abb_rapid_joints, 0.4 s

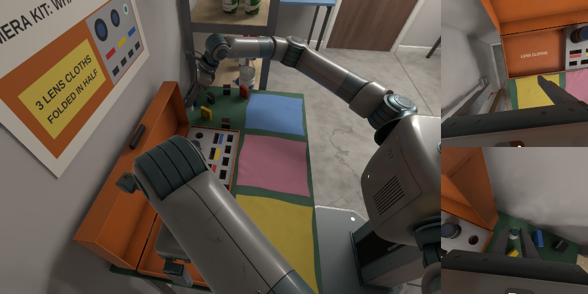R joints 100 43 -83 80 -97 77 -157, 805 -303 900, 49 13 -86, 25 -97 0, 29. L joints 130 38 -110 81 -60 101 -139, 622 282 1019, 0 0 -100, 0 -100 0, 128. Torso joints 464. Base. Camera 535 423 1503, 12 -64 -76, -99 -16 -2
T_ROB_R: MoveAbsJ [99.7,43.4,-82.9,80.4,-97.2,76.5,-156.8], vmax, fine, tool0;
T_ROB_R: g_MoveTo 28.8;
T_ROB_L: MoveAbsJ [130.2,37.6,-109.9,81.3,-60.3,100.6,-139.0], vmax, fine, tool0;
T_ROB_L: g_MoveTo 128.0;
Set_torso [463.7];
Set_base [0.0,0.0,0.0];

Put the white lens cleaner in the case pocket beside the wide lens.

T_ROB_R: MoveAbsJ [103.2,44.8,-83.8,92.2,-99.2,81.9,-139.6], vmax, fine, tool0;
T_ROB_R: g_MoveTo 26.3;
Set_base [-0.1,-0.1,0.0];
